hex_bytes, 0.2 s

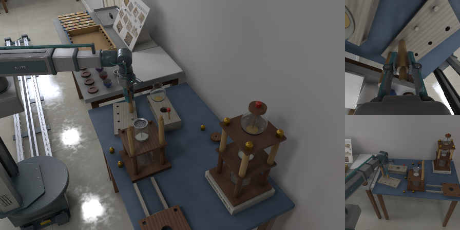R -221 898 1138, 0 100 0, -57 -1 -82, 21. Camera 1011, 0 67 75, 100 1 0

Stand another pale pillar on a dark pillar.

7FF801775800800800DDD
